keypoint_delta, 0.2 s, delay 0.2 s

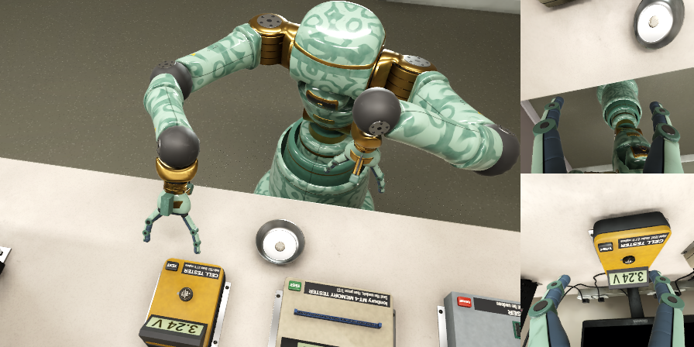R -152 677 321, -14 80 -59, 97 -1 -24, 80, tips 0 -44 96, 0 48 97. L 166 626 419, 0 100 0, -91 0 42, 83, tips 0 50 96, 0 -49 97. Camera 1576, 0 82 57, 100 0 0

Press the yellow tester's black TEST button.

R512468546495499502504499500t500494500i500502500 L500500500
